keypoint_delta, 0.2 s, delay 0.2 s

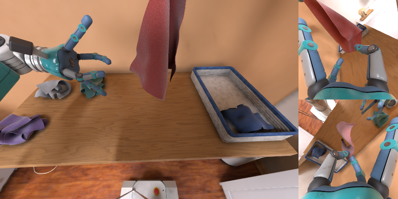R 49 -33 254, -18 98 1, -1 -1 100, 0, tips 0 -3 121, 98 0 107, 0 7 122, -98 0 107. L -118 149 246, 99 15 1, 1 -1 -100, 42, tips 0 28 123, 98 0 107, 0 -28 123, -99 0 106. Base. Head 0 48. Camera 354, 0 74 67, 100 0 0

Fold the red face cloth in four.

R500500500t500505497i500500500m500491495r500500500 L533480494496520496495520505t500500500i500500500m500500500r500500500 B500500500 E500500
